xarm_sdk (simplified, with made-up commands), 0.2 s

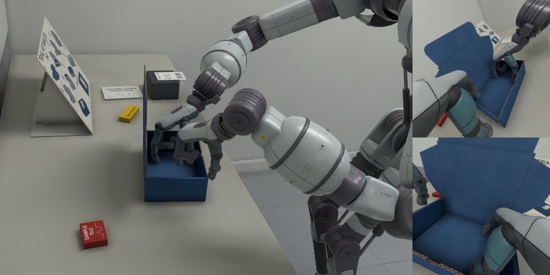R 698 60 21, -1 38 -92, 100 3 0, 51, tips 25 8 153, 24 105 154, 9 54 92. L 656 248 117, -1 -7 -100, -82 57 -3, 50, tips 21 -9 153, 21 -104 154, 9 -55 94. Base. Camera 820 1204 772, -16 -85 -50, -99 13 10
right.set_servo_cartesian([698.0, 59.6, 21.5, 179.9, -22.4, 91.5])
right.set_gripper_position(366)
right.move_thumb(25.1, 8.0, 152.7)
right.move_index(23.8, 105.0, 154.2)
right.move_middle(8.9, 54.2, 91.8)
left.set_servo_cartesian([655.5, 247.6, 117.4, -178.1, -3.8, -124.8])
left.set_gripper_position(358)
left.move_thumb(21.5, -8.9, 153.0)
left.move_index(20.8, -103.7, 154.0)
left.move_middle(8.5, -55.1, 94.0)
base.move(0.0, 0.0, 0.0)

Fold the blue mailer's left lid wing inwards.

right.set_servo_cartesian([696.7, 58.2, -3.6, 181.7, -21.6, 90.4])
right.set_gripper_position(351)
right.move_thumb(21.3, 10.8, 153.4)
right.move_index(21.4, 105.3, 154.9)
right.move_middle(8.9, 54.2, 91.1)
left.set_servo_cartesian([669.9, 269.3, 133.9, -176.9, -13.9, -115.0])
left.set_gripper_position(360)
left.move_thumb(21.0, -9.8, 153.0)
left.move_index(21.8, -106.4, 154.1)
left.move_middle(8.7, -54.6, 93.6)
base.move(0.0, 0.1, 0.0)
